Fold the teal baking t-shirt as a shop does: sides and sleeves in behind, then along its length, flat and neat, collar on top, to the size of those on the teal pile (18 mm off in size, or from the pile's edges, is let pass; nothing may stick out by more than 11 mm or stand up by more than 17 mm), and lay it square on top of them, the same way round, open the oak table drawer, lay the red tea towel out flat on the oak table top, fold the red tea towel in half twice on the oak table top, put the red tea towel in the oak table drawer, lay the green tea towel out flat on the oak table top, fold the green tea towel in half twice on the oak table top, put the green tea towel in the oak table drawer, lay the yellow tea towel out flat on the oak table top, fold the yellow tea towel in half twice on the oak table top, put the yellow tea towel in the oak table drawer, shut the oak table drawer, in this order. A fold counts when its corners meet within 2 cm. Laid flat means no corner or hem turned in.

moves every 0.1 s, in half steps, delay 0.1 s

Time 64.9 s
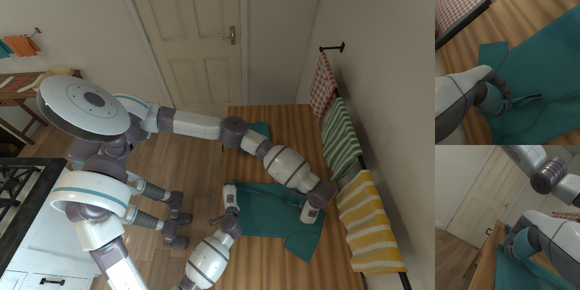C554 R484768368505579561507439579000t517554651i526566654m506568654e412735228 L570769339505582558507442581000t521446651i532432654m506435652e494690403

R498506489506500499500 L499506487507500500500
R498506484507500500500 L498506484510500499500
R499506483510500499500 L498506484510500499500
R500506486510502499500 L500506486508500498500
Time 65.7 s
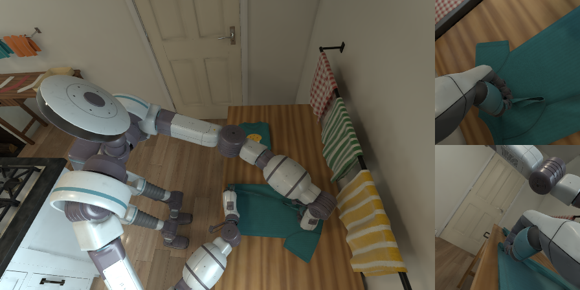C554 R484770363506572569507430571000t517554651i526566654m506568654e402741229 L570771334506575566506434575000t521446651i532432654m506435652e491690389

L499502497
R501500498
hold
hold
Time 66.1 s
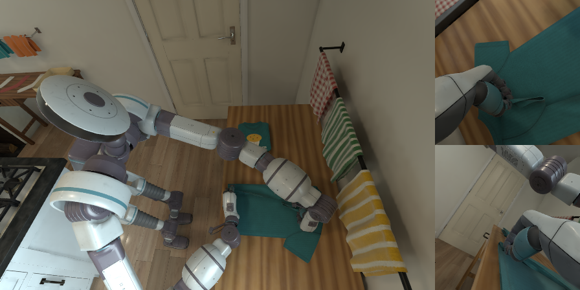C554 R484770362506571570507430571000t517554651i526566654m506568654e402741229 L570771334505574567506433574000t521446651i532432654m506435652e490690386

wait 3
R501498503t508528487 L501498503i496521491
R500496504t507519492i502485493m500493497 L502496504t503481492i497515494m500503499
R500496504t505501499i502497498m500500499 L501496506t502499499i499503498m500496501
R501496503t504493502i502503501m500501501 L500496504t503507502i503499500m500496502
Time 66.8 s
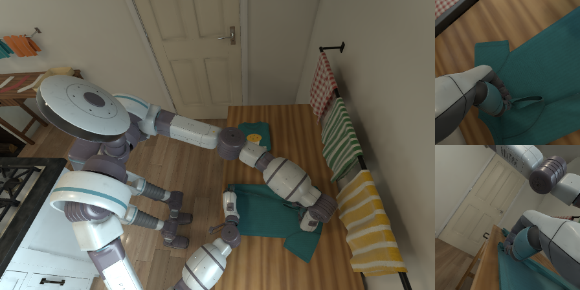C554 R484770363506571570507430571000t517554651i526566654m506568654e402741229 L570771334505574567506433574000t518447651i527431654m506434652e490689387

R501496506t504488502i503508501m500505500 L500496504t502512502i501494500m500492502
R501496506t504491502i503506501m500504501 L501496503i500496501m500494502
R501496503t502491501i502507500m500506500 L501496503t501509501i500494501m500494501
R499494502t500498500i500502500m500502500 L501494503t500502500i500499500m500499500e505490508
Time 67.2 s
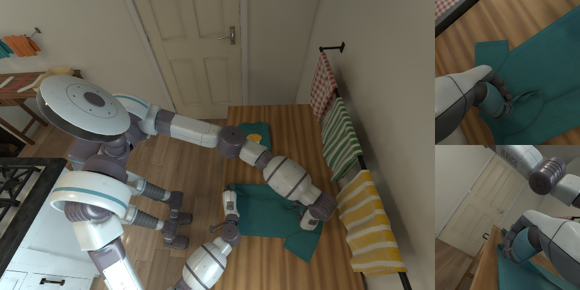C554 R484769364506571570507430571008t521543653i530572654m506572654e403741229 L570770335505574567506433574010t521457653i530427654m506427655e491689389

R499494502t500497500i499504500m500504500 L499494502t500503500i500496500m500497500e505490508
R501494503t499499500i499502500m500502500 L501494503t499500500i500499500m500499500
R501492503t500496500i500505500m500505500 L501494503t500504500i500496500m500496500
R499494502t500498500i500502500m500502500 L501494503t500501500i500499500m500499500
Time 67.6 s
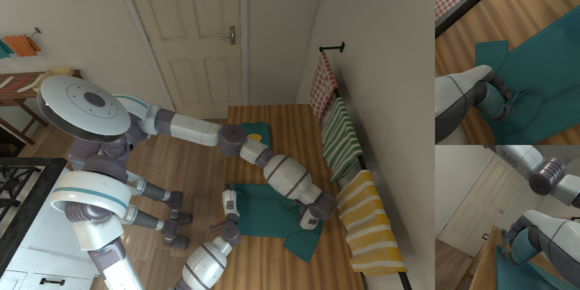C554 R484767364506571570507430571016t522540653i530576654m506577654e404741229 L570769336505574567507433574017t521461653i530423655m506423655e492688390

R500494500t500496500i500504500m500504500e502494497 L500494500t500504500i500496500m500496500
R500494500t500493500i500506500m500506500e502494497 L500492500t500507500i500493500m500493500
R500494496t500493500i500507500m500507500e499494494 L500494493t500508500i500492500m500492500
R499496487e494494491 L499496487
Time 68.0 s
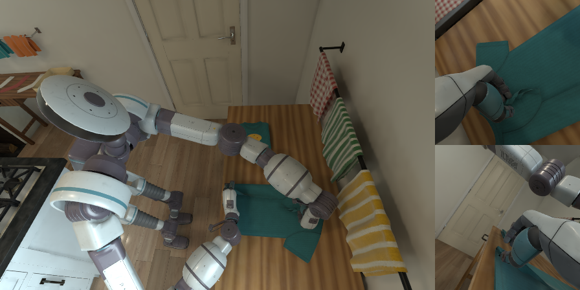C554 R484766364506571570507430571026t521535653i530581654m506581654e404740229 L570767336505574567506433574025t521465653i530419655m506419655e492687391

R498496477e489492488 L498496477
R498496473t500499500e485492486 L498494470
R498496470e485490486 L497494467
R497494472e486486484 L497494472498502499500
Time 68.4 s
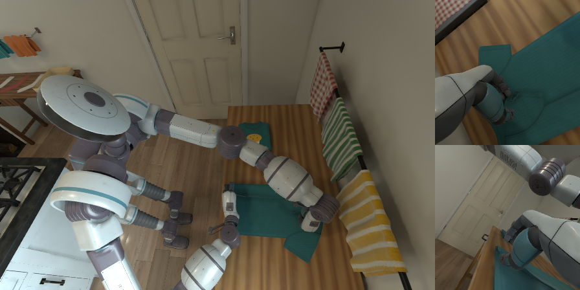C554 R484765360506571570507430571035t521530653i530586654m506586654e401738225 L570766331505574567506433574036t521470653i530414655m506414655e490686383

R498492477494500501500 L497490479494502498500
R499488483487500501500 L498486484490500501500
R500482486483500501500 L499482490486500503500
R498476484482500503500 L498480489484500502500
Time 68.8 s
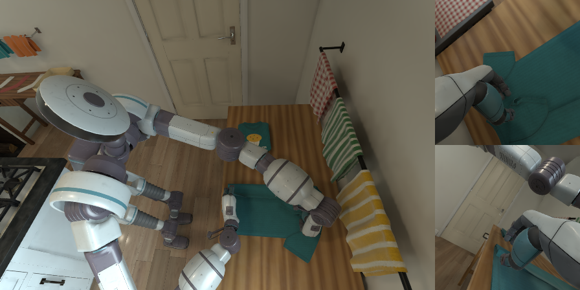C554 R483763355506574567507433574036t521530653i530586654m506586654e401733222 L569764326506576564507436576036t521470653i530414655m506414655e490685383

R499474483482500503500 L498474492486500500500
R500472486483500501500 L498470492486500500500
R499468487483498501500 L499468494486500503500
R498468489484498502500 L498470496486500503500
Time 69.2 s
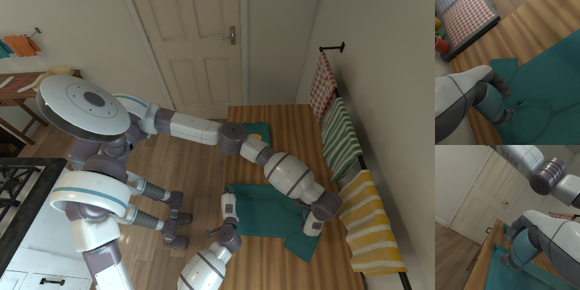C554 R483758351505583556508444582036t521530653i530586654m506586654e406723217 L569759324505583556507444583036t521470653i530414655m506414655e492684391

R500480493490500501500e518468488 L498480499
Re509484494
hold
L501500498
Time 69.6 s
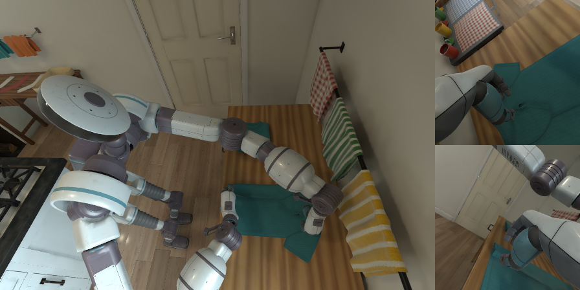C554 R483754350505587549508450586036t521530653i530586654m506586654e409717214 L568755323504586550508449586036t521470653i530414655m506414655e494684395

hold
hold
R501502513494500501500 L500502507494500501500
R503504525489498502500 L499506516488500500500
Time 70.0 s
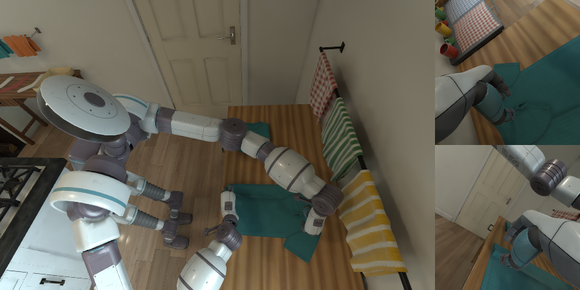C554 R483754349505587550508450586036t521530653i530586654m506586654e409717214 L568755323504586550508449586036t521470653i530414655m506414655e494683395

R506506542483498501500 L500512526483500501500
R508510550477500502500 L498516532477500502500
R508512550477500502500 L498516532475500503500e502528582
R506514542476500501500 L498516529475500503500e497528574
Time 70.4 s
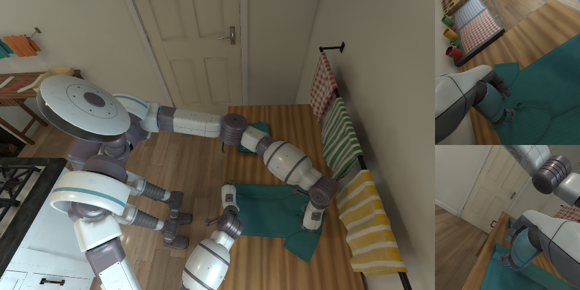C554 R484756357503592539508461592036t521530653i530586654m506586654e420716219 L568757327504592540508460591036t521470653i530414655m506414655e495688408

R504514534476500501500 L498518522475500503500
R504514527477500502500 L498518518475498503500
R504518519478500500500 L500524514477500502500
R503518514480500501500 L501524510480500501500
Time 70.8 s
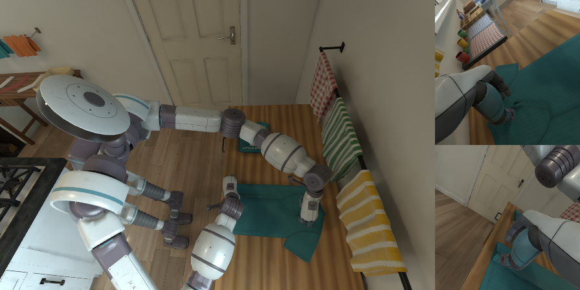C554 R485760364501597522509478597036t521530653i530586654m506586654e432715227 L567761331502597522508478597036t521470653i530414655m506414655e493695422

R501522510483500501500 L501528506482500503500
R498526506483498501500 L501530506483500504500
R500524504483498501500 L501528503483500501500
R501520506486500500500 L501524503486500500500
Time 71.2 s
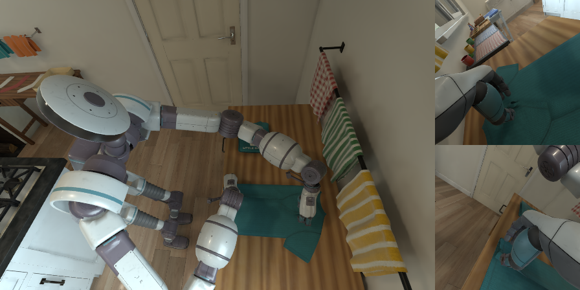C554 R485765366500600507508493599036t521530653i530586654m506586654e441715234 L568768332500600507509493599036t521470653i530414655m506414655e490704428

R499514502490500501500e519494512 L501518503490500501500
R499508497493500500500 L499510497493500500500
R499504487 L499506490
R497502482 L499504483
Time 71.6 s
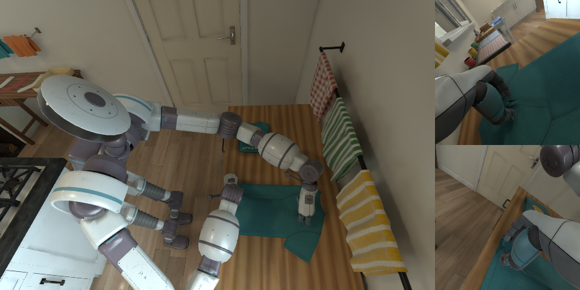C554 R485768366500600500509500600036t521530653i530586654m506586654e443715235 L568771332500600500508500600036t521470653i530414655m506414655e489707429

R497502479 L499504480
R499502480 L500504478e504492483
R500504478 L502502482
R500502478 L504500483
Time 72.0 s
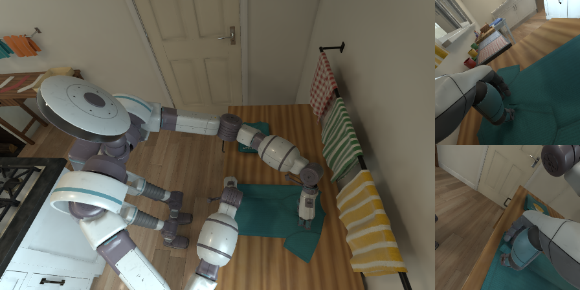C554 R485769362500600500509500600036t521530653i530586654m506586654e441714232 L567772328500600500509500600036t521470653i530414655m506414655e489707425

R497502479 L502502482
R497502479 L500500481
R499502480 L501500484
R499500483 L501500487
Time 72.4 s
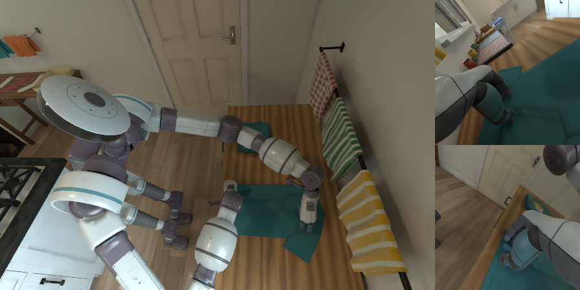C554 R485769357500600500509500600036t521530653i530586654m506586654e437713229 L568772324500600500509500600036t521470653i530414655m506414655e490706421

R499500487 L502500489
R499502490 L500500493
hold
hold
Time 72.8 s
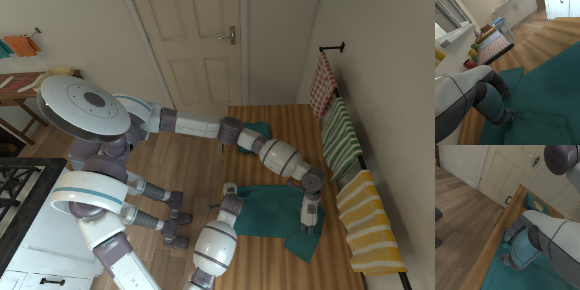C554 R484769354500600500509500600036t521530653i530586654m506586654e435712227 L568772322500600500509500600036t521470653i530414655m506414655e490706419

hold
hold
L501502498
R500502500 L501504498
R500504500 L500504500
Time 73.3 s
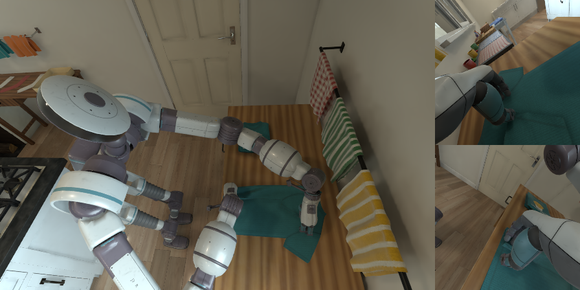C554 R484769354500600500509500600036t521530653i530586654m506586654e435712227 L568772322500600500509500600036t521470653i530414655m506414655e490706419

R500504500 L500504500
R500504500 L500504500
R500504500 L500504500
R500504500 L500504500
